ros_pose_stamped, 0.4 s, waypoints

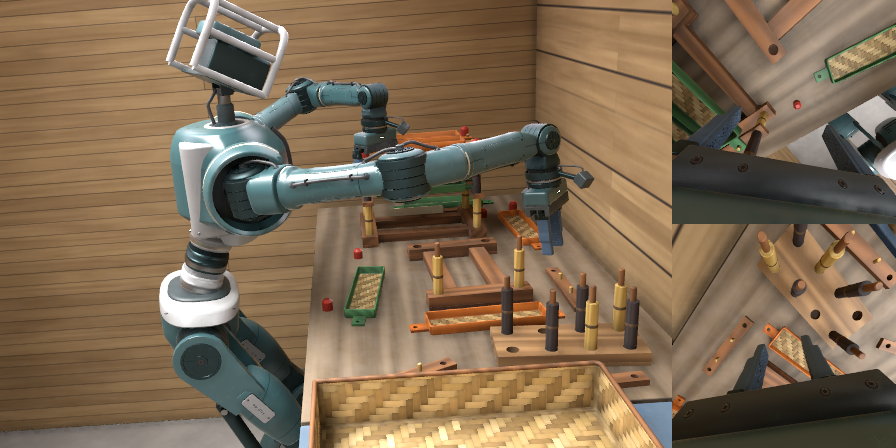R 616 -348 978, 10 -10 -99, -73 -68 0, 46. L 401 170 1019, 0 1 -100, -87 -50 0, 110. Base. Camera -26 -1527 1478, 17 93 -31, 98 -20 -8
right_pose: {position: {x: 0.6156, y: -0.3479, z: 0.9783}, orientation: {x: 0.914, y: -0.399, z: 0.065, w: 0.027}}
right_gripper: {position: 0.0456}
left_pose: {position: {x: 0.4007, y: 0.1700, z: 1.0189}, orientation: {x: -0.866, y: 0.500, z: 0.004, w: 0.002}}
left_gripper: {position: 0.1100}
base: {forward: 0.0000, left: 0.0000, turn_left: 0.000}

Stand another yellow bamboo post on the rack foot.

right_pose: {position: {x: 0.6186, y: -0.4963, z: 0.9682}, orientation: {x: 0.931, y: -0.333, z: 0.141, w: 0.052}}
left_pose: {position: {x: 0.4009, y: 0.1701, z: 1.0190}, orientation: {x: -0.866, y: 0.500, z: 0.004, w: 0.003}}
